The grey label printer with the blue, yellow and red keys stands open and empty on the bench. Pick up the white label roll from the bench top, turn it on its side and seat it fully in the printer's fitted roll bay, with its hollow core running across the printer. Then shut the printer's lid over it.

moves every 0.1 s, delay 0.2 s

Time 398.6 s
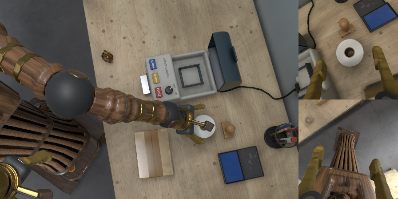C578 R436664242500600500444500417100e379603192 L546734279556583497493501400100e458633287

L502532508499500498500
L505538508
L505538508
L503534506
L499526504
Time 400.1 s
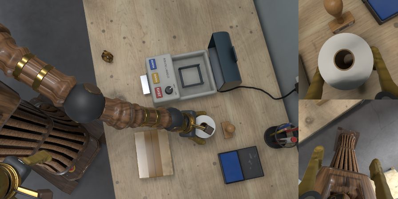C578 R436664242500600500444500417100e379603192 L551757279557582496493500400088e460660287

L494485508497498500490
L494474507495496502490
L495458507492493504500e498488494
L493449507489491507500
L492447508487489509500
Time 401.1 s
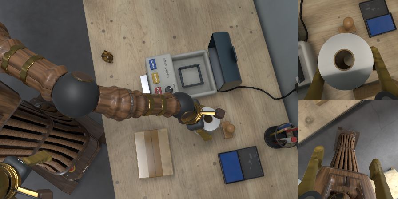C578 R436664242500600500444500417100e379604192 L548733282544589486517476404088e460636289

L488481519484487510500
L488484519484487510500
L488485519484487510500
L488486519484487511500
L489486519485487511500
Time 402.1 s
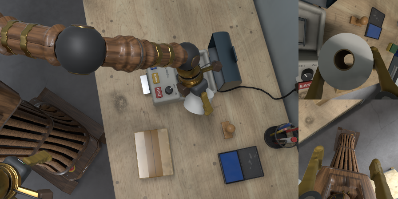C578 R436664242500600500444500417100e379604192 L541720296526587458563452439087e465623309

L491489520484487510500e509515520
L491490521485487510500
L492491522485487510500
L494492522485487510500
L495493523485487510500
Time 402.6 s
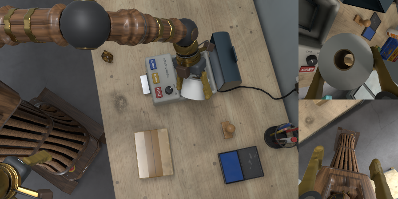C578 R436664242500600500444500417100e379604192 L538716305523579443580452465087e467622320

L496495524485487510500
L497497525485487510500
L498499525485487510500
L499504524485487510500
L500510523485487509500
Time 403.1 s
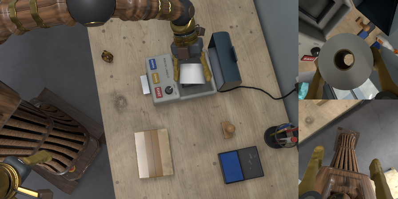C578 R436664242500600500444500417100e379604192 L537715314523569432591460490087e469624331

L502520519487488508500e509548515
L504527514488490507500e508556510
L504527508492493505500
L502523505495495503500
L499512502
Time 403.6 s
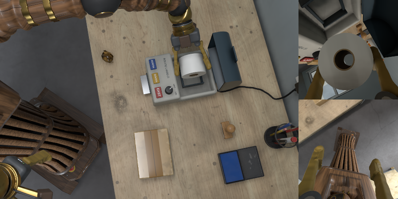C578 R436664242500600500444500417100e379604192 L539723322527557423595473514087e471637342

L498504501
hold
L497498501
hold
L497500501500500500500
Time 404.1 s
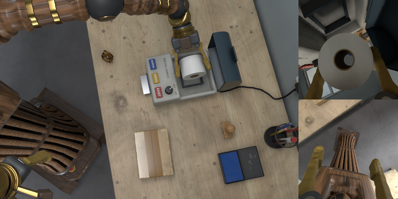C578 R436664242500600500444500417100e379604192 L540728322529555422595476517087e471645344

L499508501
L501518501
L503527502
L502531502
L499528501
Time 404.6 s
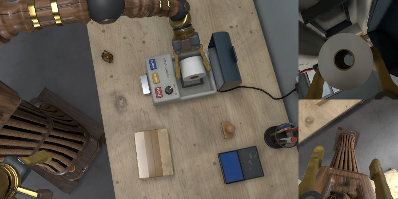C578 R436664242500600500444500417100e379604192 L541733322528555422596476517087e472649344

L497522501500499500500
L496517500
L495514500
L495508500
hold
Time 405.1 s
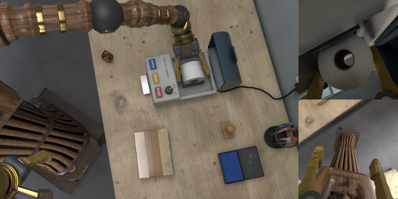C578 R436664242500600500444500417100e379604192 L543745323528555421596476517087e470665346

hold
hold
hold
L494498500500500500510
L493498500500500500508
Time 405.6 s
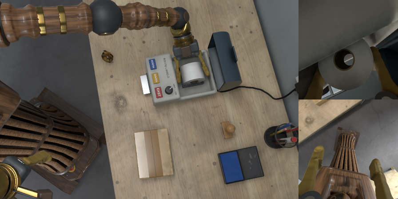C578 R435664242500600500444500417100e379604192 L543747323528555421596476518087e469669346

hold
L492497500
hold
hold
hold
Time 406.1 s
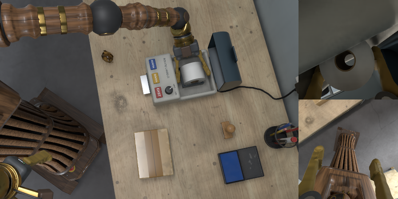C578 R436664242500600500444500417100e379604192 L543747323528555421595476518095e469670346

L493488504
L492477510501500500500
L491463518502499499500
L490455525502498498500e505460500
L489451532504495497500
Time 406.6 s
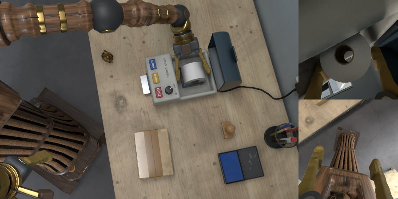C578 R436664242500600500444500417100e379604192 L542742325529555422595476518096e470662347

L487450538506492496500
L486449541507489495500
L486450543508488494500e491446502
L494452544509487493500
L507454543511485492500
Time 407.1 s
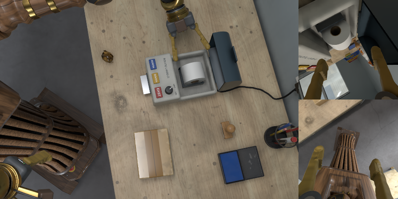C578 R436664242500600500444499417100e379603192 L538723339540558430591469527096e469638351

L524459539511484492500
L538464534511483492500
L549471529511483492500e508508481
L555475525511483491500e513519478
L557477523512483491500
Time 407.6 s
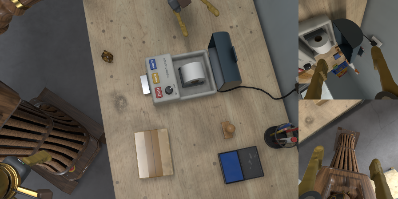C578 R435664242500600500444500417100e379604192 L549704357563562454577452542096e464620352

L557478521511483491500
L555482517511484491500
L551489511510485492500
L536502497507489494500
L521514483504493496500
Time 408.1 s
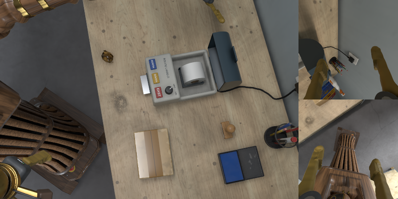C578 R435664242500600500444500417100e379604192 L575697366578559481560436549096e469630346

L508523475
L501525474
L498522477
L496517482e505531481
L494509489e505527484
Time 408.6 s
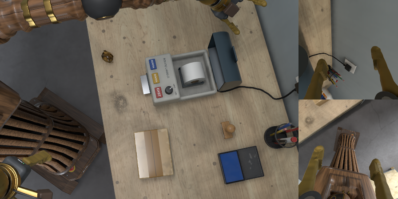C578 R435664242500600500444500417100e379604192 L583705358581557487555433550096e471638342

L493503495e503522491
Le502519495
hold
hold
L484494499500500499500
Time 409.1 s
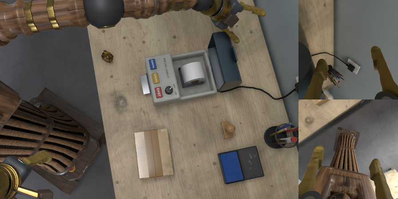C578 R436664242500600500444500417100e379604192 L583708354581557488555433550096e472642338

L475490497
L461487493499500499500
L451488491
L445494489
L444501488500501500500
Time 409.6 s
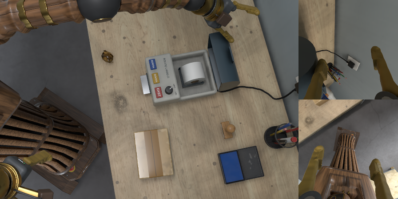C578 R436664242500600500444500417100e379604192 L576705353582555487553432551095e471633337

L444510489
L446518489e500500471
L450526491
L455531492
L463532494
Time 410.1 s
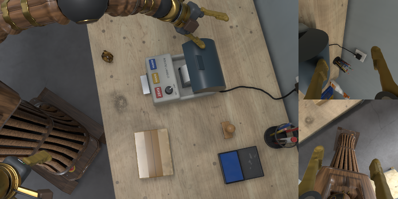C578 R435664242500600500444500417100e379604192 L552708348583555487553432551095e466618329

L472529495
L480524497
L486518498
L492510500
hold
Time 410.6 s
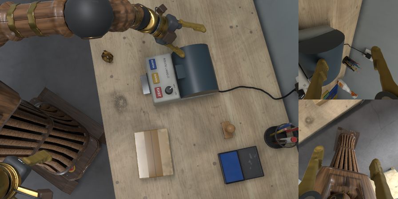C578 R436664242500600500444500417100e379604192 L539720346583555487553432550096e468624324

L497502501
hold
hold
L496490502501500500505
L493479502
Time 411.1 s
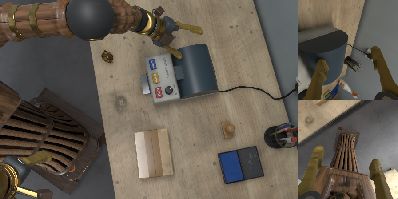C578 R435664242500600500444500417100e379604192 L538722345582555487554433551095e469625324

L486464502500500499500
L478457503
L474454505
L473457506
L477466505
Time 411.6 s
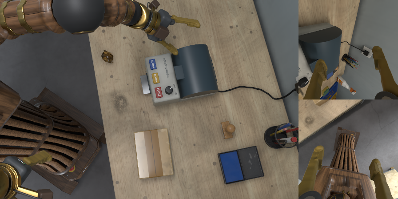C578 R436664242500600500444500417100e379604192 L533710346582555487553432551100e465616323

L482475504
L490486503
hold
hold
hold
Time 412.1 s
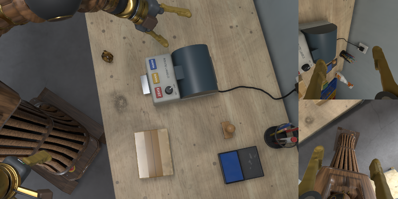C578 R435664242500600500444500417100e379604192 L525698347583555487553432551100e458603323

hold
hold
hold
hold
hold
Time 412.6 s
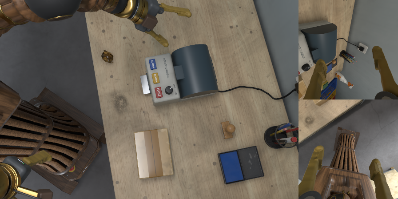C578 R435664242500600500444500417100e379604192 L525698347583555487553432551100e458603323

hold
hold
hold
hold
hold
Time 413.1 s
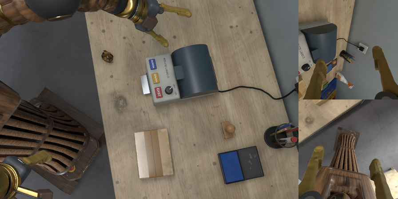C578 R435664242500600500444500417100e379604192 L525698347583555487553432551100e458603323

hold
hold
hold
hold
hold
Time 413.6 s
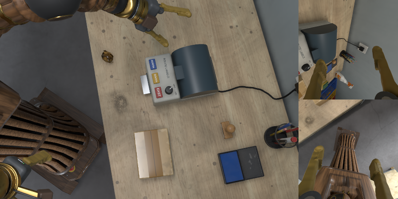C578 R436664242500600500444500417100e379604192 L525698347583555487553432551100e458603323

done
